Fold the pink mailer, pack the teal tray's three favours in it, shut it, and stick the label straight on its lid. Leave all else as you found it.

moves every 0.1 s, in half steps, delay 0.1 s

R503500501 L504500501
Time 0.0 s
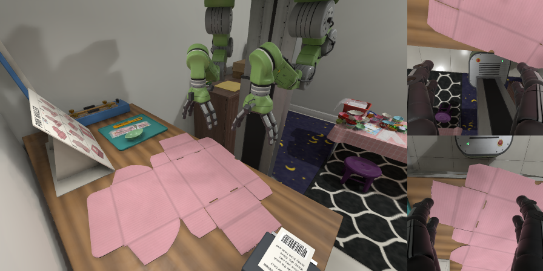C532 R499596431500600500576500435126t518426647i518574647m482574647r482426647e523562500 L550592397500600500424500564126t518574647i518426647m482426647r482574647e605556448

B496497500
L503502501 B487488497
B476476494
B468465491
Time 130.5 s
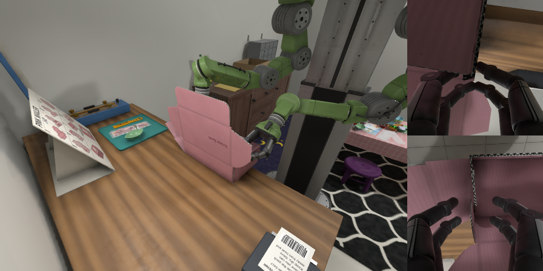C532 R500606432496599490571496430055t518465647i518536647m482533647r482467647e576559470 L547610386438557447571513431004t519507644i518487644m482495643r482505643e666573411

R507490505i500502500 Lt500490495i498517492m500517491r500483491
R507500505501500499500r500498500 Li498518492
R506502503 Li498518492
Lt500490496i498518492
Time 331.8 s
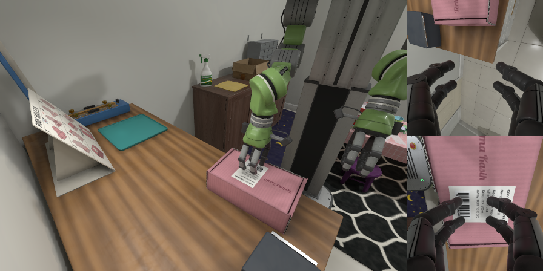C532 R544603366499600498438498421035t519474646i518525646m482525646r482475646e584539440 L604587346473590466555544571065t518540646i518459647m482460647r482540647e681549420

R508502514t500503501i500497501m500498501r500502501 Lm500499500
R509502511t500501502i500500503m500501503r500500503 L504502505
R509502511t500504501i500497501m500498501
R507502509t500505500i500496500m500496500r500504500
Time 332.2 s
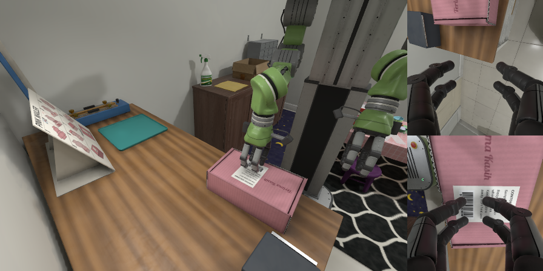C532 R545603367499600498439498421023t519480647i518519647m482520647r482481647e585539441 L604587346473590465555544571065t518541646i518459647m482459647r482541647e681549420

R507506509t500504499i500493498m500494498r500506498
R506510508t500511496i500483494m500484494r500516494
R505512509t500501500i500499500m500499500r500501500
R503512508t500505498i500494498m500494498r500507498
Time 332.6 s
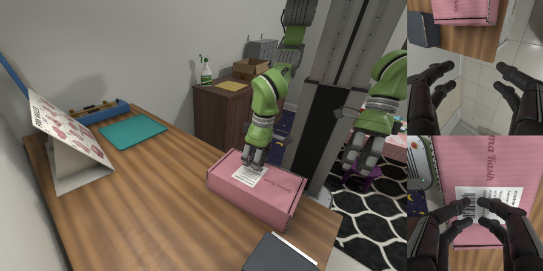C532 R546605368499600498439498421002t519489645i518507644m482509643r482492644e585540442 L604587346473590465555544571065t518541646i518459647m482459647r482541647e681549420

R503510508t500495502i500508503m500507503r500493503
Ri500506502
Rt500496502
Rm500502501r500497501
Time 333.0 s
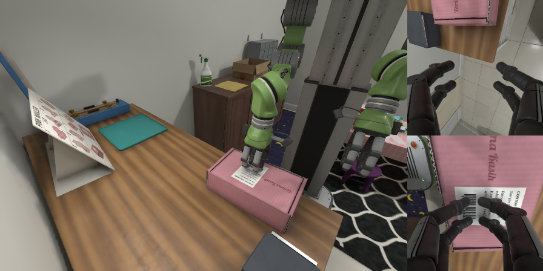C532 R546606368499600498439498421012t519485646i518513646m482514646r482487646e585541442 L604587346473590465555544571065t518541646i518459647m482459647r482541647e681549420

hold
hold
L504504505
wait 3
R505504506 L505504506
R505508506
R505512506
